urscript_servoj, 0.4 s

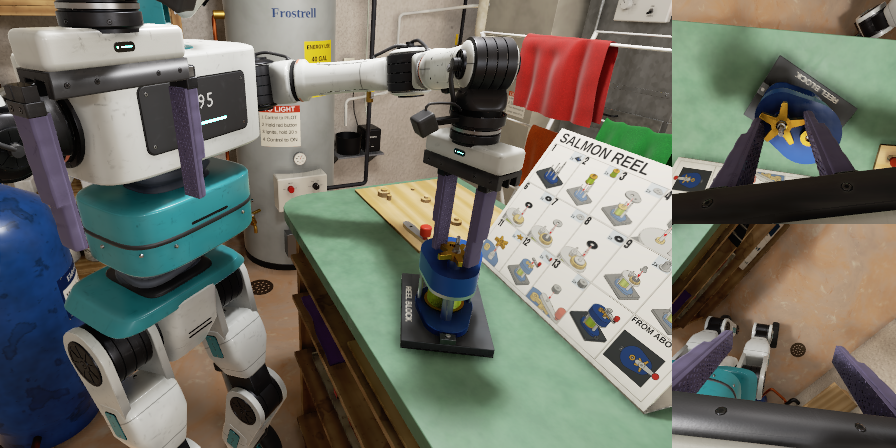R joints -7 136 40 122 -37 86 -131, 297 -226 290, 0 0 -100, 0 -100 0, 128. L joints 97 22 -85 75 -85 99 -61, 532 108 154, -1 -1 -100, -91 42 0, 51. Torso joints 381. Base. Camera 670 -462 476, -46 76 -45, 85 52 1
servoj([-0.1152, 2.3789, 0.6974, 2.1213, -0.6456, 1.4946, -2.2789]) # right
rq_move(0) # right
servoj([1.6943, 0.3791, -1.4825, 1.3081, -1.4856, 1.7277, -1.0624]) # left
rq_move(154) # left
set_torso([0.381])
set_base([0.000, 0.000, 0.0000])

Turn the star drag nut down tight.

servoj([-0.1142, 2.3790, 0.6978, 2.1220, -0.6450, 1.4947, -2.2781]) # right
servoj([1.6890, 0.3803, -1.4739, 1.3099, -1.4919, 1.7352, -1.3584]) # left
rq_move(184) # left
set_base([0.000, 0.000, -0.0004])
